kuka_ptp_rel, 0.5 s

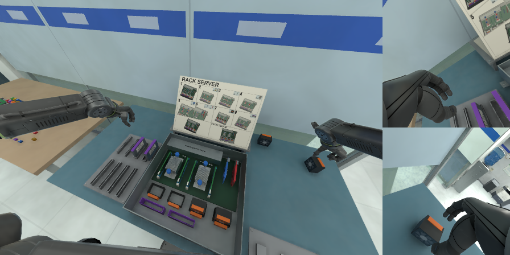R joints 98 61 -131 69 69 -70 114, 501 -585 107, 0 1 -100, -9 -100 -1, 52, tips 12 7 104, 20 72 105, 6 72 105, -9 33 56, -18 33 50. L joints 113 69 -123 108 66 -49 50, 544 329 216, 0 0 -100, -100 0 0, 18, tips 13 -24 104, 20 -54 105, 6 -55 105, -8 -34 56, -18 -33 50. Torso joints 768. Base. Camera 134 6 634, 69 6 -72, 8 -100 0

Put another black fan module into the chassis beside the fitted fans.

R: PTP_REL {A1 -5.92, A2 -1.16, A3 4.81, A4 -5.02, A5 -0.29, A6 1.01, A7 -1.43}
R: GRIP(52.0)
L: PTP_REL {A1 -0.25, A2 0.02, A3 -0.12, A4 0.07, A5 -0.41, A6 0.25, A7 0.31}
L: GRIP(17.8)
SET_torso({t1 2.5})
